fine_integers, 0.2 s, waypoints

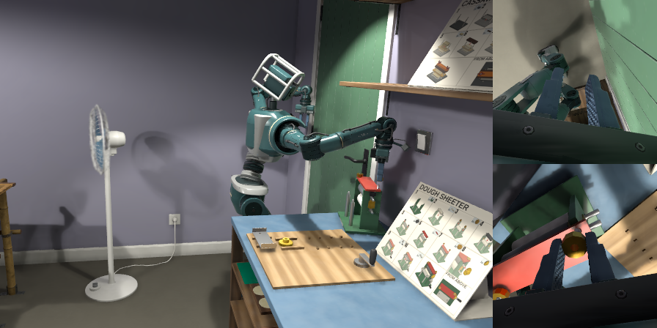R 327 -564 238, -1 -1 -100, -52 -85 1, 25. L 329 357 319, 0 0 -100, 86 -52 -1, 27. Base. Camera -511 -1954 630, 20 95 -23, 98 -20 4
32716,-56417,23769,30147,-8531,-61,2522,32885,35727,31872,-27319,-15405,41,2651,0,0,0

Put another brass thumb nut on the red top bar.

32684,-56439,23765,30202,-8524,-12,1222,32861,35760,31856,-27321,-15407,45,2650,-23,-1,-1
